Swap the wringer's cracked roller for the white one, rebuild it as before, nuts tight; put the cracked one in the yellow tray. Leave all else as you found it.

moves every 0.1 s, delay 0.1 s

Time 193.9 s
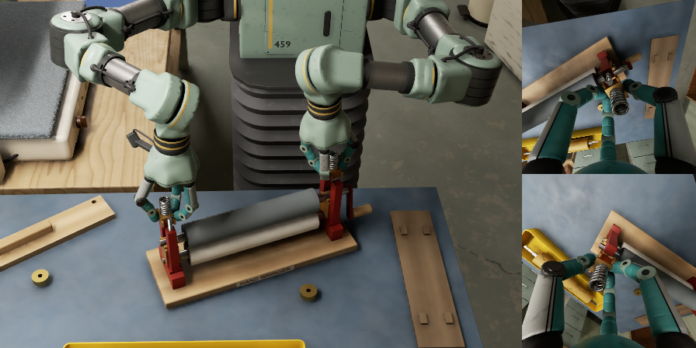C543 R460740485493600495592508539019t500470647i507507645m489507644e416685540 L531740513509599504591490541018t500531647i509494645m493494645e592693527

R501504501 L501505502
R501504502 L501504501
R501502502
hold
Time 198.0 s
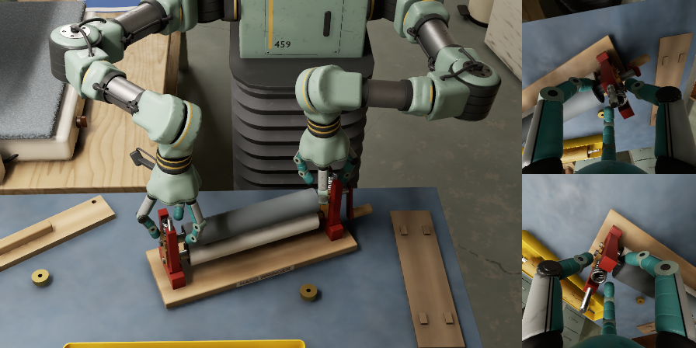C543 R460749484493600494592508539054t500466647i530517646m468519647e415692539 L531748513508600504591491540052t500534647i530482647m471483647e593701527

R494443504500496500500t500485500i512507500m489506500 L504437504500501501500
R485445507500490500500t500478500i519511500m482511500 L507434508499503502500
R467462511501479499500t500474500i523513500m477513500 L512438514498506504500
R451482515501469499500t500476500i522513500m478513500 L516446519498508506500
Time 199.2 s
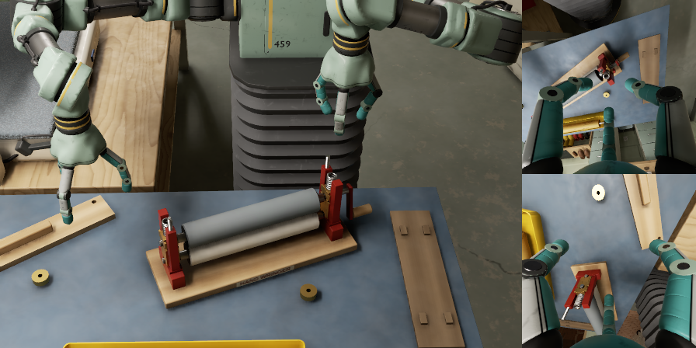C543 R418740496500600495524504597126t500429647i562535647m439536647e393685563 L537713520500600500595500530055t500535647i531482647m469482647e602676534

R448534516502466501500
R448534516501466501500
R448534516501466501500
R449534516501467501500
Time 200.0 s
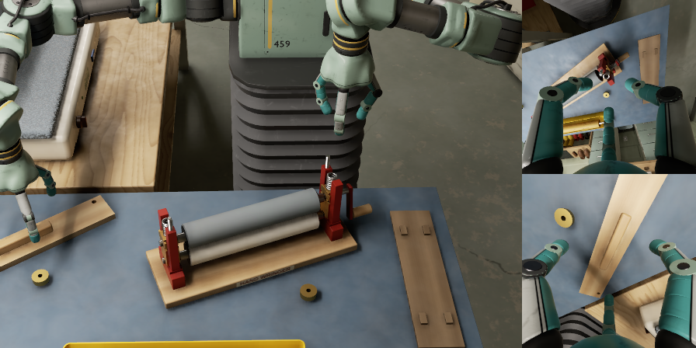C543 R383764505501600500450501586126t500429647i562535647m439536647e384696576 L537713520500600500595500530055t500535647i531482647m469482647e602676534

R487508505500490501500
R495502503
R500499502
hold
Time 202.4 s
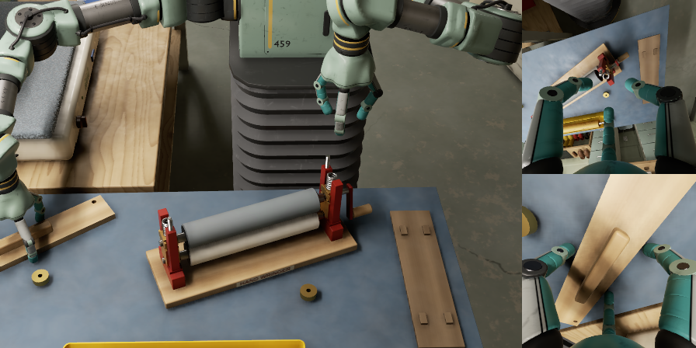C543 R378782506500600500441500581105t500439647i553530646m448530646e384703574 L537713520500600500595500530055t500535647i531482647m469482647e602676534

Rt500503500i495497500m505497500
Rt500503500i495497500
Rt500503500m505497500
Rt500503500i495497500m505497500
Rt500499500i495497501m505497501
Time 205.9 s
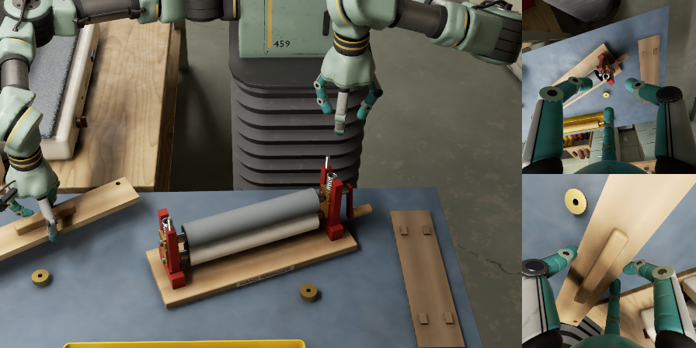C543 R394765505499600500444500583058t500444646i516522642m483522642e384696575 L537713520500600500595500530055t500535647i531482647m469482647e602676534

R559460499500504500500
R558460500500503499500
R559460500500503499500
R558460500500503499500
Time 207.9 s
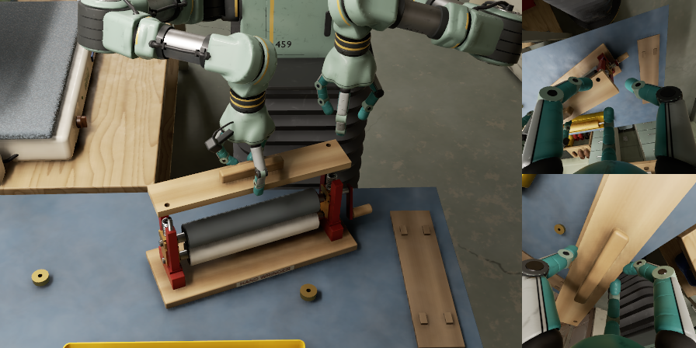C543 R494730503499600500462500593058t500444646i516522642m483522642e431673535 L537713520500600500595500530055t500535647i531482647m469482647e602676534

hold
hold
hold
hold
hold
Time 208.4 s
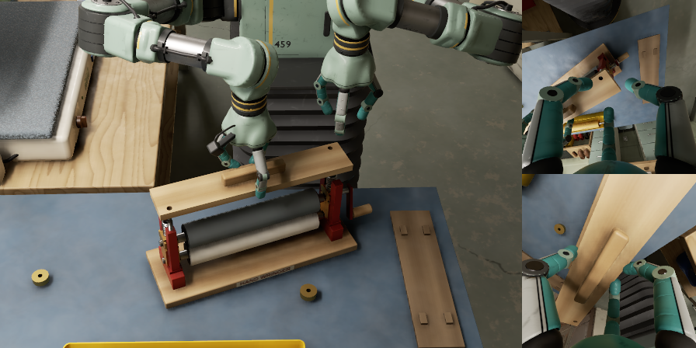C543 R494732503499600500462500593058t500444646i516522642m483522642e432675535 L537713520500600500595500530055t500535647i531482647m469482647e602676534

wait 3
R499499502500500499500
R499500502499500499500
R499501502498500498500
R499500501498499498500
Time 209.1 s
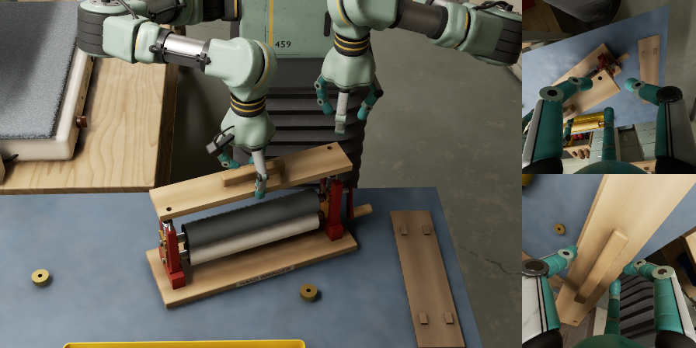C543 R494732503500600500462500593058t500444646i516522642m483522642e431675535 L537713520500600500595500530055t500535647i531482647m469482647e602676534

R498500501
hold
R500499502499500499500
R501501502
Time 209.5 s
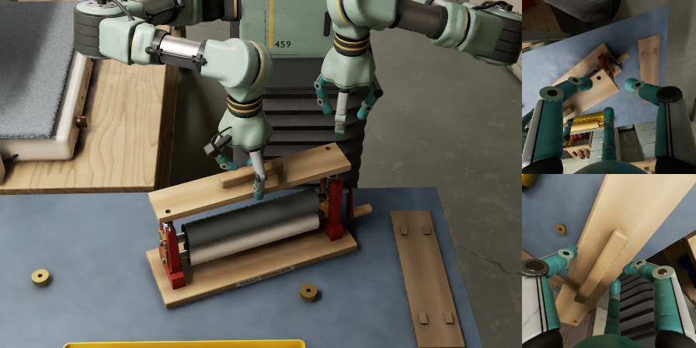C543 R493733502502600498462502592058t500444646i516522642m483522642e429676535 L537713520500600500595500530055t500535647i531482647m469482647e602676534

R501502502
R501503502
R500503501
R500503501
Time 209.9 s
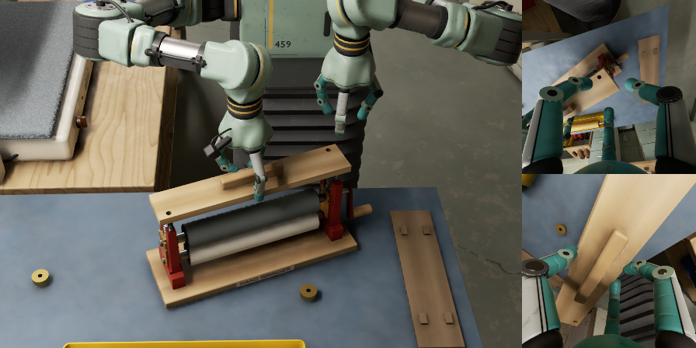C543 R493734503503600498462503592058t500444646i516522642m483522642e429677535 L537713520500600500595500530055t500535647i531482647m469482647e602676534

R500502501
hold
R501499502
hold
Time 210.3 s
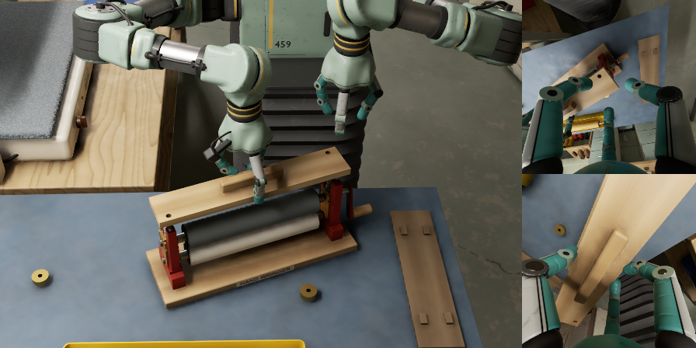C543 R493735502503600498462503592058t500444646i516522642m483522642e428678535 L537713520500600500595500530055t500535647i531482647m469482647e602676534

hold
R500498501500500500500
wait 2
R501502502
R501507502
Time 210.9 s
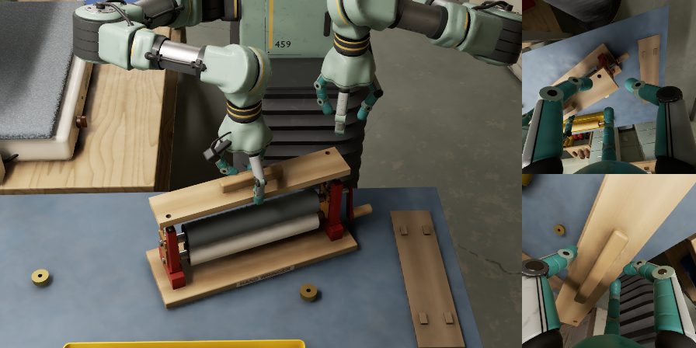C543 R493736502503600498462503592058t500444646i516522642m483522642e428678535 L537713520500600500595500530055t500535647i531482647m469482647e602676534

R501510502
R500511501
R500509501i493483495m507483495
R500507502
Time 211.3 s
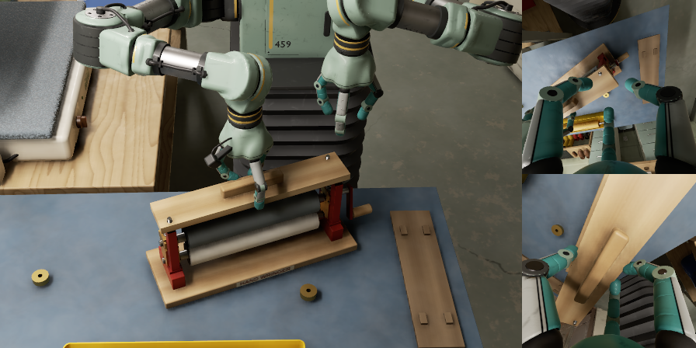C543 R493740502502600498462503592058t500444646i516522642m483522642e428680534 L537713520500600500595500530055t500535647i531482647m469482647e602676534

R500503502
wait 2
R501500501t500523497i492491496m508491496
Rt500508500i498496499m502495499
Rt500499500i501500500m499500500
R500499502t500497500i503500500m497500500
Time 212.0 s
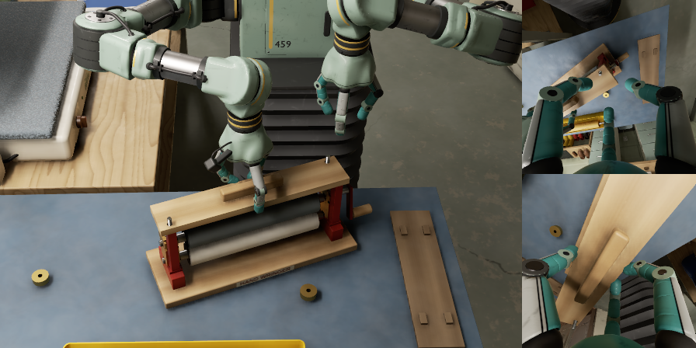C543 R493741502502600498462503592058t500444646i515523642m484523642e428682534 L537713520500600500595500530055t500535647i531482647m469482647e602676534

Rt500497500i504501501m496501501
Rt500496500i505501501m495501501
Rt500489500i525508503m476510503
Rt500488500i532509503m468509503
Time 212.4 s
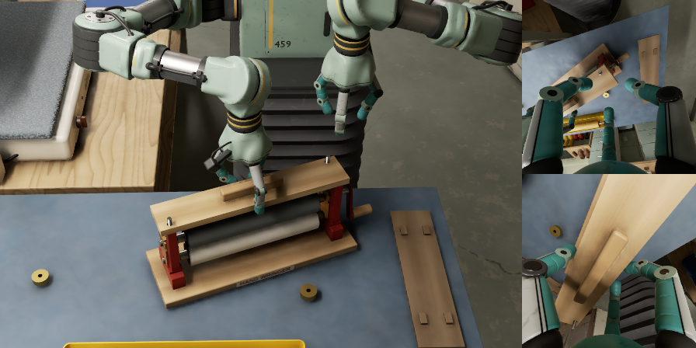C543 R493741503503600498462503592065t500440646i519524643m480524643e428682534 L537713520500600500595500530055t500535647i531482647m469482647e602676534

Rt500493500i528507503m472506503
Rt500501500i516503501
Rt500505500i507500500
Rt500507500m497499500
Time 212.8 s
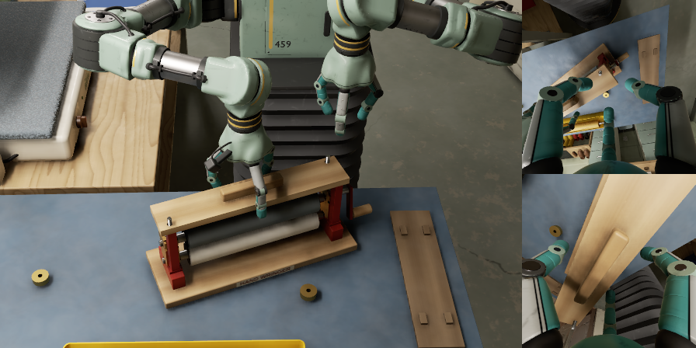C543 R493741503503600498462503592109t500430646i549531646m450531647e428682534 L537713520500600500595500530055t500535647i531482647m469482647e602676534

R501497501t500507500i502499500 L500500500t500496500i496502500m503502500
R501489501 L498504494500501500500t500497499i496502499m503502499
R500478501t500506500i496497500m503498500 L496510486500502500500t500493498i492505498m508505498
R495467500500499500500t500512500i489493500m510494500 L492518475500503500500t500499500i499501500m501501500
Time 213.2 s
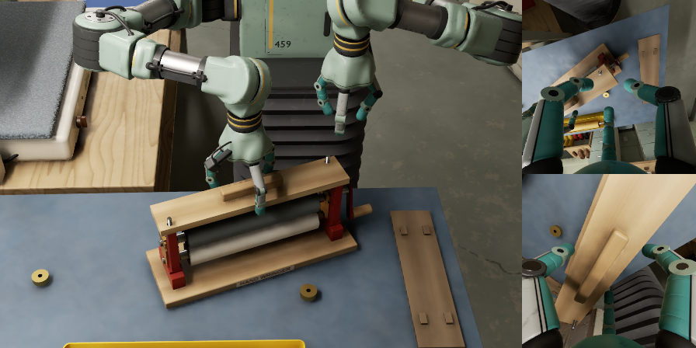C543 R493741503503600498462503592106t500438646i552531646m448530647e428681534 L537713519500600500596500530050t500533647i529483647m471483646e602677534

R487462498500497500500m510494500 L490524466500504500500t500497499i496502499m504502499
R470470495500492500500t500508500i489494500m510494500 L487530459500505500500t500502501i501499501m498499501
R453482491500488501500t500505500i489494500m510494500 L486532455499506500500t500501501i501499501
R440493489501485501500t500504500i489494500m510494500 L485534453499506500500t500501501
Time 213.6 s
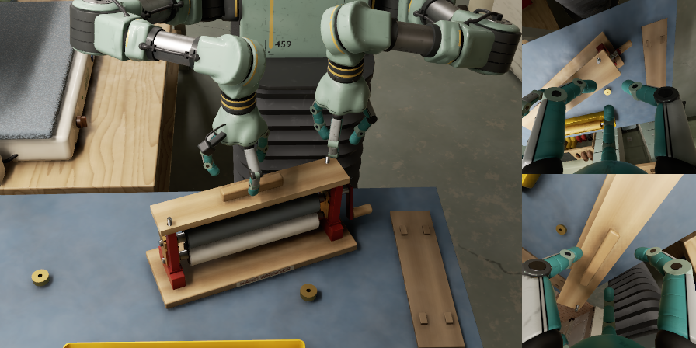C543 R489730502503600498459503591083t500450646i542524646m457525647e426674537 L534721509500600501597500525043t500530646i525486646m475485646e597680531

R436498488501484501500t500507500i490494500m511494500 L485535453499506500500
R436500488500484500500t500512500i491495500m510494500 L486539456499506500500
R437501488500483501500t500512500i496498500m505498500 L488542460499506501500
R438502488500483501500t500512500i497498500m504498500 L490546465499505501500
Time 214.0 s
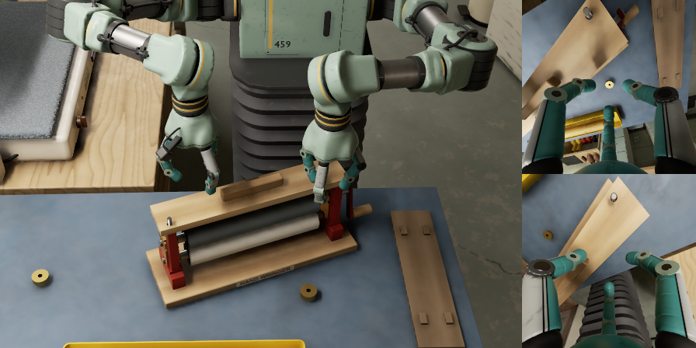C543 R468728497503600499443502582060t500457646i530518646m469518647e415674545 L528733492501600501598499518046t500531647i527485647m473484646e588687528

R439504488500483501500t500504499i493496498m508496498 L491550469499504501500
R441510488500484501500t500502500i499499500m502499500 L493553473499503500500
R442518488500485501500t500505499i494496498m507496498 L493555478499503500500
R445528489500486501500t500514496i486492494m514491494 L495553482
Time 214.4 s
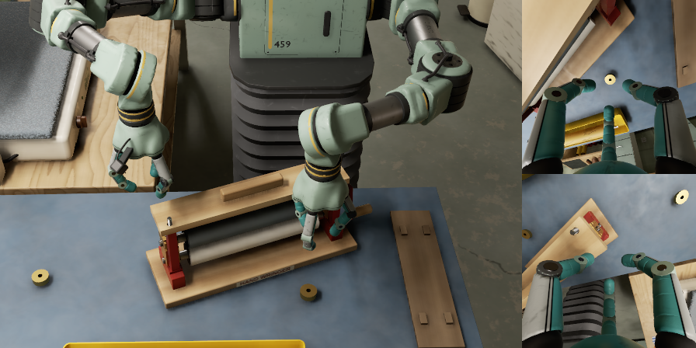C543 R447730492502600500428502569044t500467646i525514646m475515646e406675551 L525751480500600501599500513046t500531647i527485647m473484646e579697526

R449535490499487501500t500502500i498499500m502499500 L496548486499502500500
R452539491499487501500t500497501i506503502m494503502 L497538489
R454541491499488501500i510506504 L498528493
R453541491500488501500 L500516496499501501500
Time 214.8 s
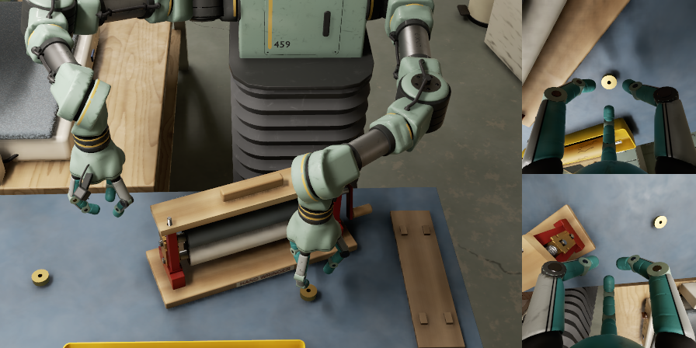C543 R428742488502600500417501556034t500472645i520512645m480512645e401682554 L523768474500600501599499510046t500531647i527485647m473484646e572708525

R453541492500488501500
R453541492499487501500
R454540492499488501500 L501498502500500500500
R456537492499488501500
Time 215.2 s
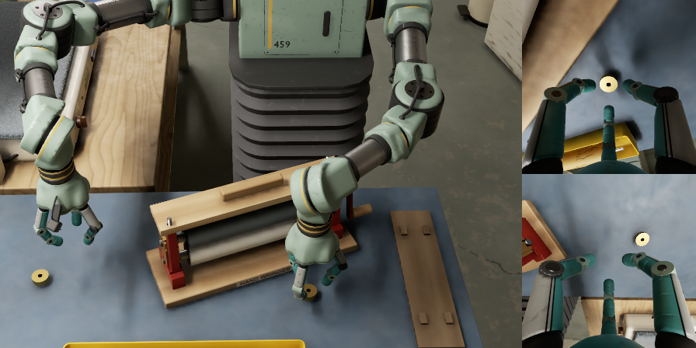C543 R411757484501600501410501544045t500469646i526515646m473515647e399690554 L523773472500600500600500509046t500531647i527485647m473484646e570710526

R460534493499490501500
R469527494499491501500
R477520496499494501500
R488510498500496501500
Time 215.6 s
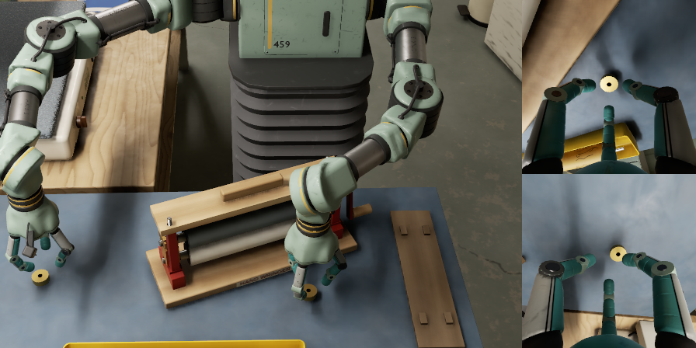C543 R397769481501600500405501532045t500469646i527515646m473515647e400698551 L522772472500600500600500509046t500531647i527485647m473484646e570710526

hold
hold
R501498502
hold
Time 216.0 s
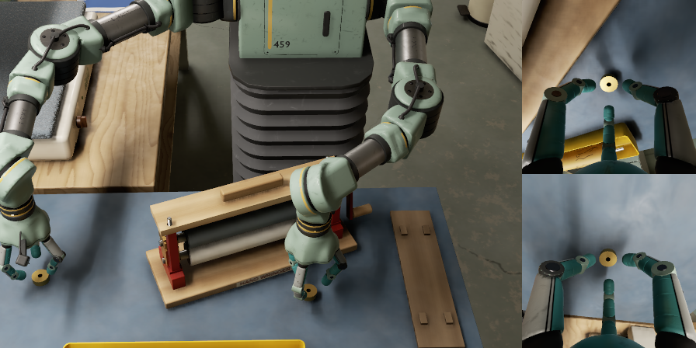C543 R394772480500600500404500528045t500469646i527515646m473515647e401700550 L522772473500600500600500509046t500531647i527485647m473484646e570710526

hold
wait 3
R503497502
hold
hold
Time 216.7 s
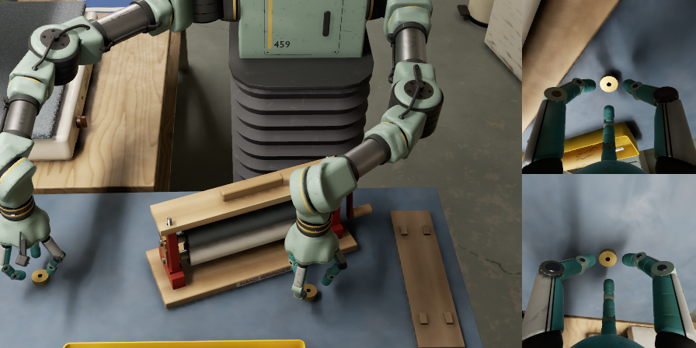C543 R393772480500600500404500528045t500469646i527515646m473515647e401700550 L522772473500600500600500509046t500531647i527485647m473484646e570710526

hold
R501507502499500500500t500502500i498499500m502499500 L502507503t500497500i498501500m502501500
R502516502i496497499m505498499 L503516504t500496499i495503498m504502499
R502523502i498499500m502499500 L503523504t500498500i498501500m502501500
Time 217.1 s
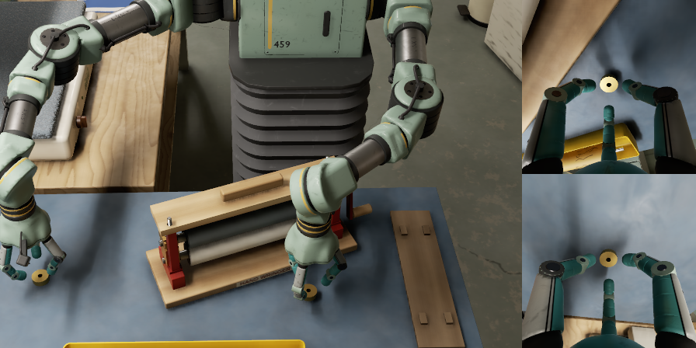C543 R394773480500600500404500528044t500470646i526515646m474515647e401700550 L522774473500600500600500510044t500530647i526485647m474485646e570710526

R502522501t500503500i496497499m505497499 L502523503t500497499i495503499m504502499
R501515501t500499500i501500500m499500500 L501515502t500500501i501499501m500500501
Rt500500501 L501507502
R501500502i502501501
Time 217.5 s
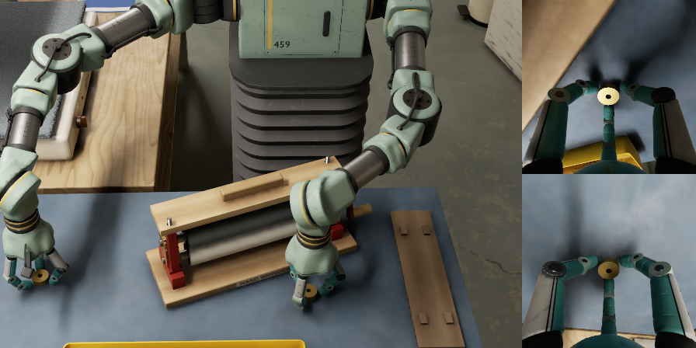C543 R394781480500600500404500528038t500472646i523513646m477513646e402704549 L523781473500600500600500509038t500527646i523487646m476486646e570715526

Rt500503500i497499500m503498500 Lt500496500i497502500m503502500
Rt500506500 Lt500494500i496503500m505503500
Ri496498500 Lt500494500i496503500
Rt500505500i496498500m504498500 Lt500494500i496503500m504503500
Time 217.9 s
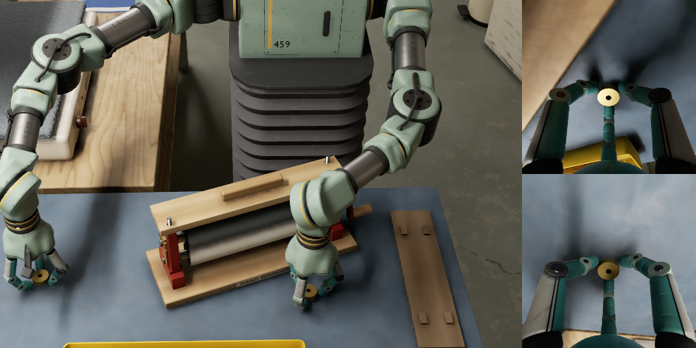C543 R394781480500600500404500528034t500475647i522513646m479512646e402705549 L523781473500600500600500509033t500524647i521488647m478487647e570716526

Rt500505500 Lt500494500i495502500m505503500
Rt500505500i496498501m504498501 Lt500494500i498501500m501500500
Rt500500499i496498500m499500500 Lt500496498i495503498m505503498
Rt500503498i497498498m503498498 Lt500492495i490506494m511506494
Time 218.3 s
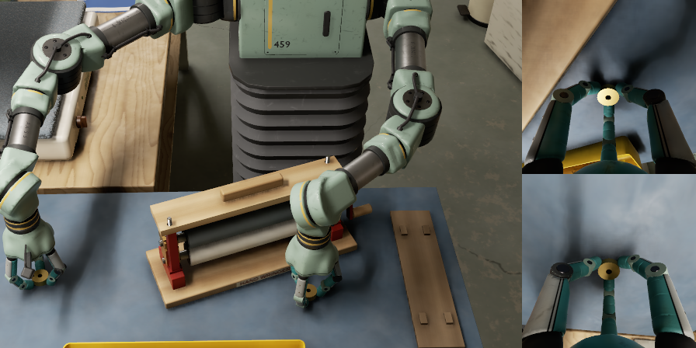C543 R394781480500600500404500528028t500479647i519512647m481511647e402705549 L523781473500600500600500510028t500520648i520489647m480488648e570716526

Rt500508496i492495495m508495495 Lt500489494i485509492m515509492
Rt500509496i492495495m511494495
Rt500509497m510495496
Rt500508497
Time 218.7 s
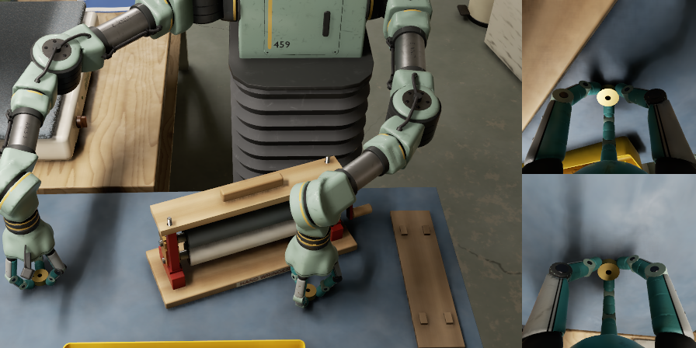C543 R394781480500600500404500528026t500480646i518511646m481511646e402705549 L523781473500600500600500509025t500519646i519489646m481489646e570716526

Ri492495496m509494496
Ri491494496
hold
Rt500508497m510493496
R502496502i490494496 L501496502
R502487502m510493495 L501487503
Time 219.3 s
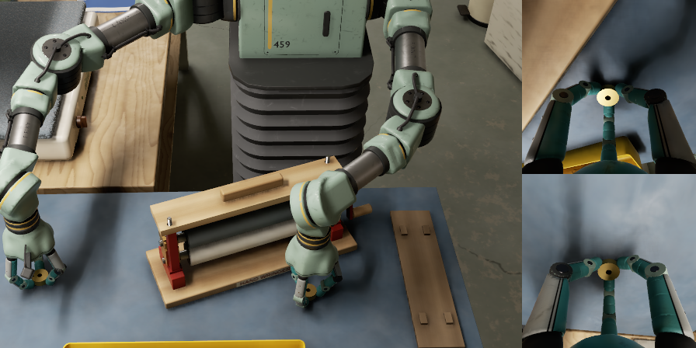C543 R394781480500600500404500528026t500480646i518511646m482511646e402705549 L523781473500600500600500509025t500519646i519489646m481489646e570716526

R505477502500498500500t500509496i490494495 L502475504e500490499
R516466501500489500500m511493494 L503460508499498500500
R531460501500479500500t500510496i489494495 L504448513500496500500
R543457499500469500500t500511496i488493494m512492494 L505439519500494500500
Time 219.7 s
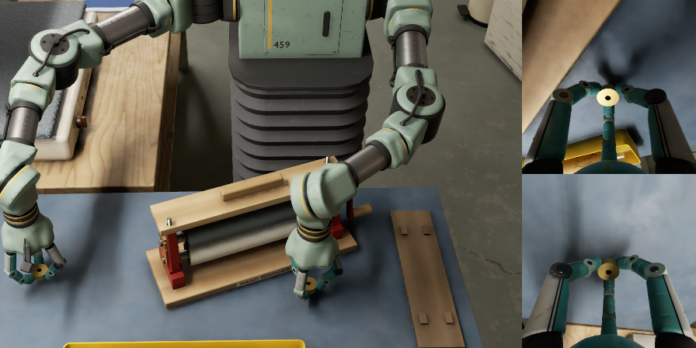C543 R395776480500600500403500525025t500480646i518511646m482511646e401701550 L523775474500600500600500510025t500519646i519489646m481489646e572713526

R549456499500464500500 L506437525500493500500
R552457499500462500500 L507437530500491500500
R553457499500462500500 L508439534500490500500
R553457499500462500500 L509441538501488500500
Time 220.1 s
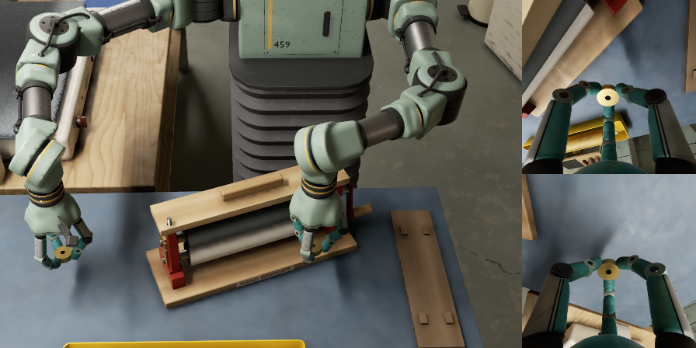C543 R410761479500600499401500486025t500480647i518511646m482511646e402692550 L524754481500600499598500518025t500519646i519489646m482489646e580700525

R553456499501462500500 L510445543501487500500
R553456499501462500500 L511453549501485500500
R553457499500462500500 L512461555500483500500
R553457499500462500500 L513472558500482500500m513507494
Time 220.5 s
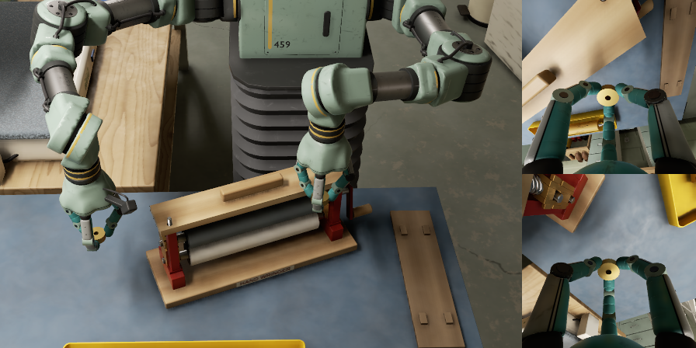C543 R428747478500600500417500444025t500480647i518511646m482511646e408683547 L527735494500600499595500533025t500519646i519489646m482489646e589690527

R552458499500462500500 L513480556501482500500e522503504
R551461499500463500500 L511491546501485500500
R548467499500465500500 L508500532501489500500
R538480499500472500500 L504503518
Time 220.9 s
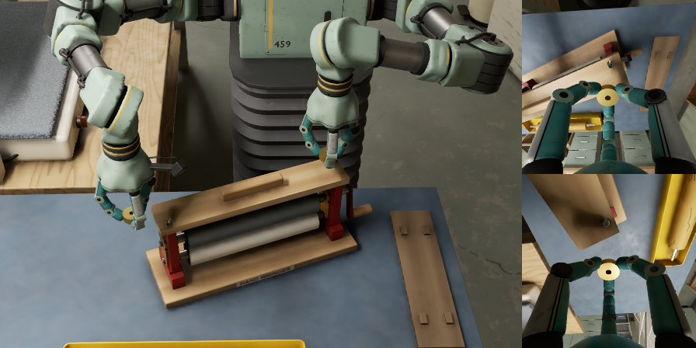C543 R446733478500600500450500413025t500480647i518511646m482511646e417674543 L531728513500600499586500551025t500519646i519489646m482489646e597688529

R527491500500480500500
R514498501
hold
R502499502
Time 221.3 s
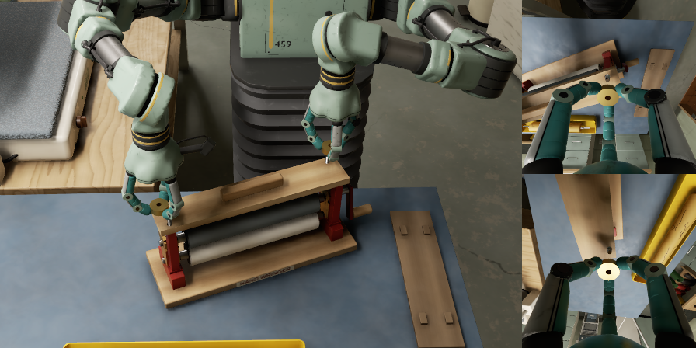C543 R457729477500600500476500403025t500480647i518511646m482511646e424670540 L532729517500600499583500556025t500519646i519489646m482489646e598690529

hold
R501499502500500500500
hold
R503500502 L501501503500500501500
R505501502501500500500 L501502505
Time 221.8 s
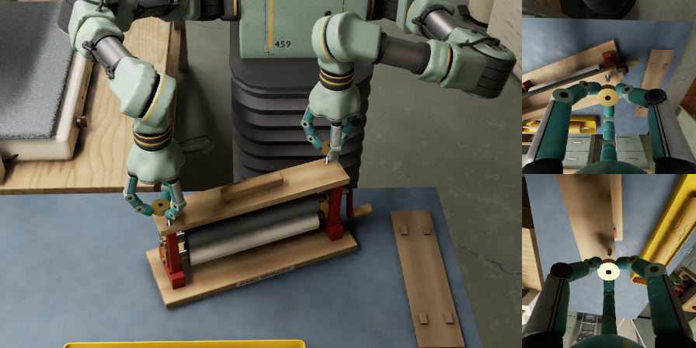C543 R457729477500600500477500403025t500480647i518511646m482511646e424670540 L532729517500600500583500555025t500519646i519489646m482489646e598690529

R506502502t500511495m512491493 L501504506
R507503502 L501503506501500501500
R506503502501500500500 L501503506
R506503503 L501503506
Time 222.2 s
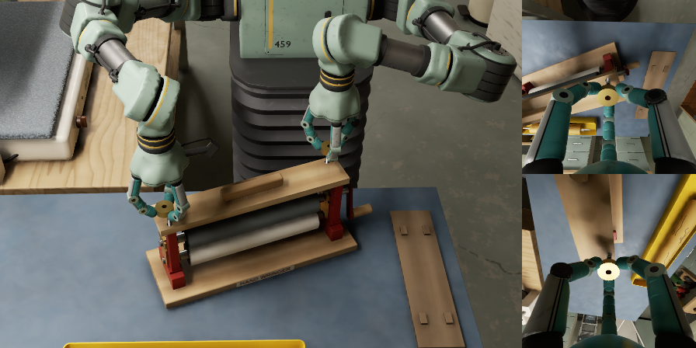C543 R459730477500600501476501403025t500480647i518511646m482510646e425671539 L532730519499600500583500555025t500519646i519489646m482489646e598692529

R505503502 L501504506
R504504502 L501505504
R503505502 L501505503
R502505502 L501506502
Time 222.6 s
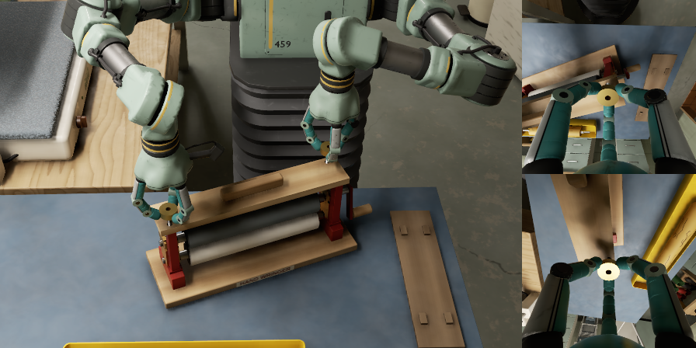C543 R460732477500600502477502403025t500480647i518511646m482510646e425672539 L532732520499600501583500555025t500519646i519489646m482489646e599694529

R501505502 L501506502
R501505502 L501506502
R501504502
L501501501
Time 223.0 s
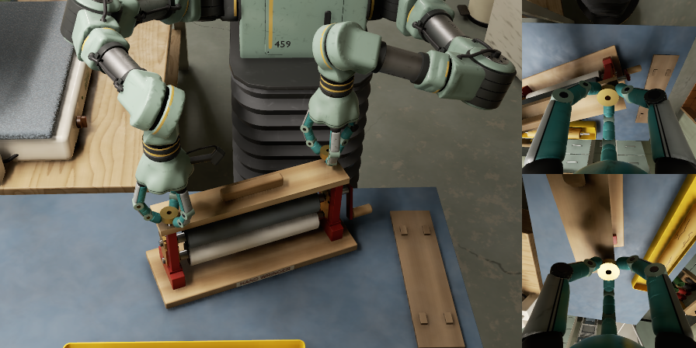C543 R460734478500600502477502403025t500480646i518511646m482510646e425673538 L532735520499600501583500555025t500519646i519489646m482489646e599696529

Li485508492m514506494
hold
hold
R501499502t500513494i486490492m515490492 L501500502t500488495i483509491m516508493
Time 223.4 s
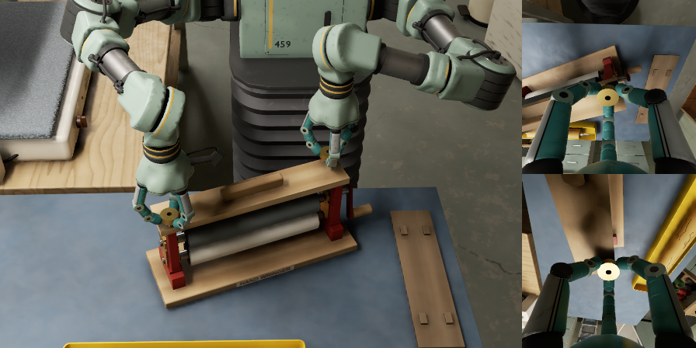C543 R460735478500600502477502403025t500480646i518511646m481510646e425674538 L532735520499600501583500555025t500519646i519489646m482489646e599696529

R501501502498504501500t500516492i482488489m519487489 L500501502499504500500t500485492i478511487m520511489
R501501502498523501500t500517492m520487489 L501501502499522500500t500484492i478512487m521511489
R501500502499544501500 L501500502499544500500i477512487
R501498502499561500500m520487488 L501499502499561500500
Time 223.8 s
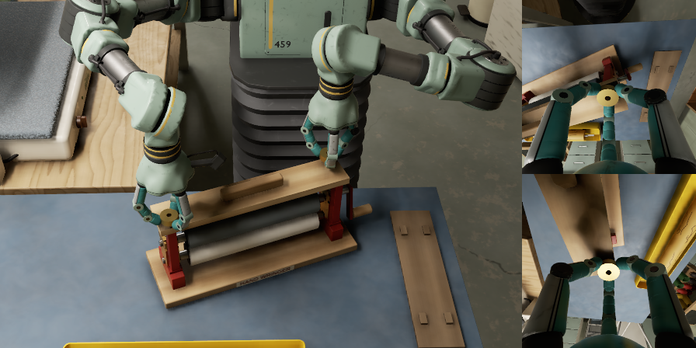C543 R460736478500600500464500407025t500480646i517510645m482511646e424674539 L532736520499600500590501544024t500518646i518489646m482489646e599696529

R502498502500567500500i481488489m520486488 L501499502499568500500i478513487m522510488
R502498502499569500500 L501499502500569500500
R502498502500569500500 L501498502500569500500
R502498502500569500500 L501498503500569500500
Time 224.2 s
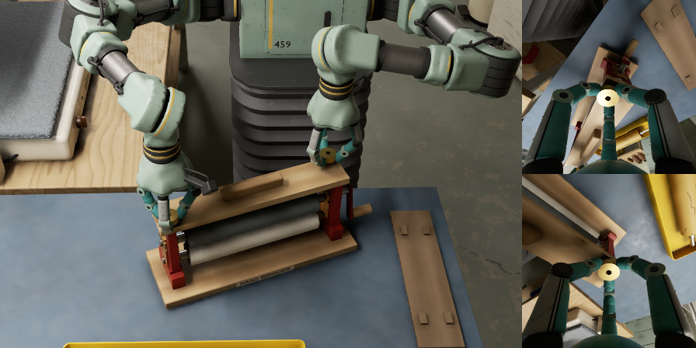C543 R460736477500600500409500460024t500481646i517510645m482511646e423675538 L532736520499600500595501468024t500518646i518489646m481490646e600690530

R502498502500569501500 L501499503499569500500
R502498502499569501500 L501499503499569500500
R502498502499569501500 L501499503500569500500
R502498502499569500500 L502499503500569499500
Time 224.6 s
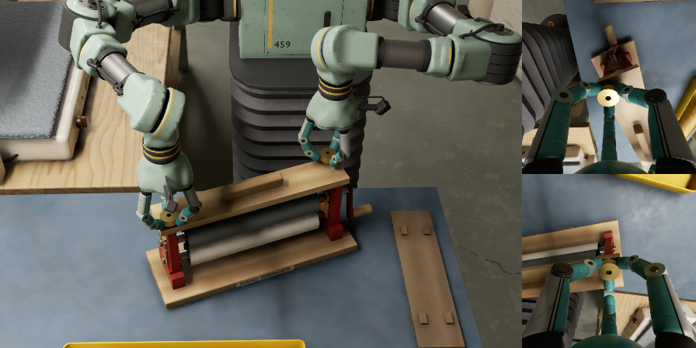C543 R460736477500600500408500539025t500481646i518511646m482511646e423676538 L532736519499600499541500409024t500519646i518489646m481490646e601684531

R502499502500569500500 L502499503500569499500e499491502
R502499502500569500500 L502499503500569500500
R503498502500569501500 L503499503500569500500
R503498502500569501500 L503499503500569500500i479512488m522508489
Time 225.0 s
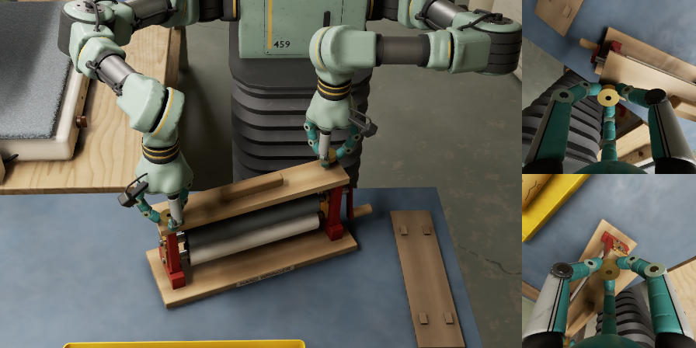C543 R460736477500600500466500594024t500481646i518510646m483511646e422678538 L531736520500600500461500408024t500519646i518490646m482490646e601680532

R503498502500569501500m518485488 L503499503500569500500
R503499502500569500500 L503499503500569500500
R503499502499569500500 L503499502500569500500
R503499502499569500500 L503499502500569500500
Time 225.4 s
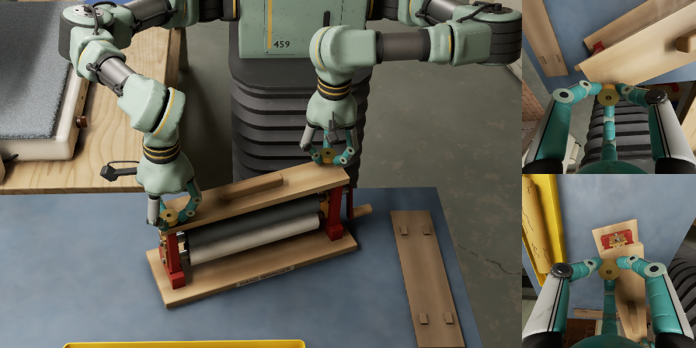C543 R460736478500600500545500589024t500480646i518510646m483511645e422680537 L531736520500600500406500465024t500519646i518490646m482490646e601676533

R503499501500569500500 L503499502500569500500
R502499501500569500500i479490489m517485489 L503499502499569500500
R502499501500569500500 L503499501499569500500
R502499501500569500500 L503499501500569500500
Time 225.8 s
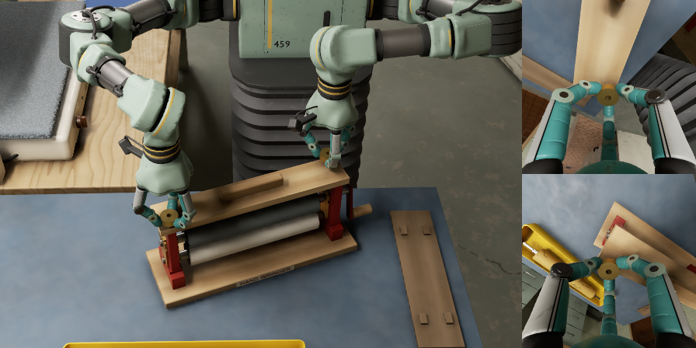C543 R460736478500600500596500528024t500480646i518510646m483511645e422683537 L531736520500600500411500545024t500519646i519490646m483489646e601673535

R502499501500569500500 L502499501500569500500
R502499501500569500500 L502499501500569500500
R502499501500569500500 L502499501500569500500
R502499501500569500500 L502499501499569500500
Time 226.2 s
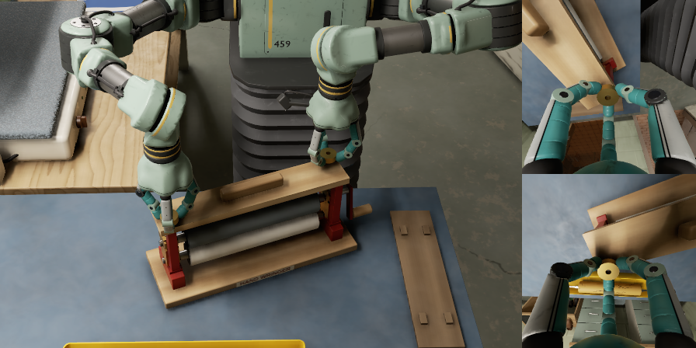C543 R460736478500600500586500449024t500480646i517510646m482510646e422686536 L532736520499600500472500596024t500519646i519490646m483489646e601670536

R502499501499566500500t500513494i486492492m514489492 L502499501499565500500t500488494i482509491m515507492
R502499501499548500500t500505498i495497498m505496498 L501499501500548500500t500496499i494503498m505503498
R502499501500524500500t500499500i501500500m500501500 L501499501500524500500t500501500i501500500m499500500
R501499501500488500500t500498500i502501500m499501500 L501499501500488500500t500503500i502500500m499499500
